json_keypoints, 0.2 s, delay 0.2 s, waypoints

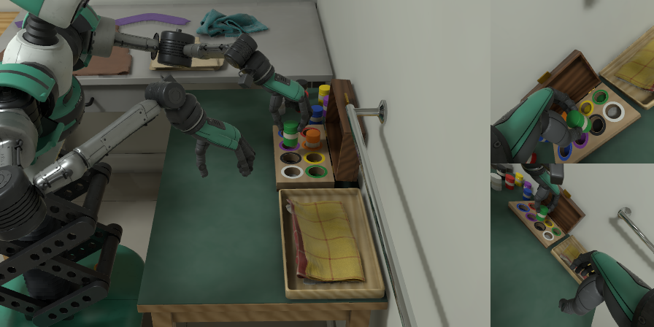R 506 -251 162, 0 -1 -100, 97 25 0, 63, tips 15 8 124, 21 86 125, 4 86 125, -13 87 122, -27 89 109. L 665 -13 115, 9 -1 -100, -99 11 -9, 29, tips 15 -24 124, 24 -68 125, 6 -67 126, -10 -43 56, -22 -42 51. Base. Camera 560 -1279 898, -1 82 -58, 100 -1 -2
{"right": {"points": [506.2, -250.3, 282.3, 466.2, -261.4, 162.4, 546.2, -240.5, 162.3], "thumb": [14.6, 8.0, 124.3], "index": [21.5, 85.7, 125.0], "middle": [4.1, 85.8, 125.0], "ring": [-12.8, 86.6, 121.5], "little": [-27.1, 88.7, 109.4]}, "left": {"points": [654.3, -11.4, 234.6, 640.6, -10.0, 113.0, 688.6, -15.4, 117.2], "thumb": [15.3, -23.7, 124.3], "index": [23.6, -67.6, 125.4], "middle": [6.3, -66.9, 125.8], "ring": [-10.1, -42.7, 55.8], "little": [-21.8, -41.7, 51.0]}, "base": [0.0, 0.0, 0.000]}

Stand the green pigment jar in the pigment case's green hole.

{"right": {"points": [505.1, -250.7, 282.6, 466.0, -261.5, 162.3, 546.1, -240.4, 162.9], "thumb": [14.7, 8.4, 124.2], "index": [21.5, 85.9, 125.0], "middle": [4.1, 86.0, 125.0], "ring": [-12.8, 87.1, 121.5], "little": [-27.0, 88.7, 109.5]}, "left": {"points": [663.3, -44.1, 229.1, 657.3, -44.3, 108.0, 691.7, -46.6, 111.2], "thumb": [16.2, -41.4, 119.5], "index": [22.4, -59.4, 123.5], "middle": [5.9, -58.9, 123.2], "ring": [-10.2, -42.9, 55.4], "little": [-21.4, -41.7, 51.0]}, "base": [0.0, -0.2, 0.000]}
